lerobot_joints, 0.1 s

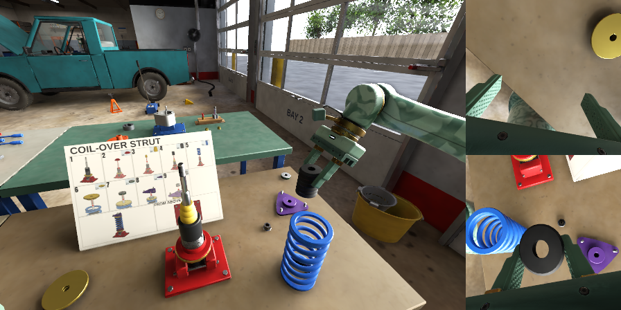R joints 100 93 -71 103 -93 105 -92, 449 -428 226, 15 49 -86, 95 -31 0, 48. L joints 119 53 -103 113 127 -101 112, 501 239 138, 0 0 -100, 35 -94 0, 110. Torso joints 177. Base. Head -33 30. Camera 219 -49 514, 73 -47 -50, -54 -84 0
{"right_j1.pos": 100.5, "right_j2.pos": 92.9, "right_j3.pos": -71.2, "right_j4.pos": 103.5, "right_j5.pos": -92.8, "right_j6.pos": 104.9, "right_j7.pos": -91.8, "right_grip.pos": 44, "left_j1.pos": 118.7, "left_j2.pos": 52.6, "left_j3.pos": -102.8, "left_j4.pos": 113.4, "left_j5.pos": 126.9, "left_j6.pos": -101.3, "left_j7.pos": 111.6, "left_grip.pos": 100, "t1.pos": 177.3, "forward.pos": 0.0, "left.pos": 0.0, "turn_left.pos": 0.0, "pan.pos": -32.5, "tilt.pos": 29.7}

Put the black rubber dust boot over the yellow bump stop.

{"right_j1.pos": 104.0, "right_j2.pos": 87.5, "right_j3.pos": -65.7, "right_j4.pos": 109.8, "right_j5.pos": -94.8, "right_j6.pos": 104.0, "right_j7.pos": -70.8, "right_grip.pos": 41, "left_j1.pos": 118.7, "left_j2.pos": 52.6, "left_j3.pos": -102.7, "left_j4.pos": 113.4, "left_j5.pos": 126.8, "left_j6.pos": -101.3, "left_j7.pos": 111.5, "left_grip.pos": 100, "t1.pos": 177.3, "forward.pos": 0.0, "left.pos": 0.0, "turn_left.pos": 0.0, "pan.pos": -32.5, "tilt.pos": 29.7}
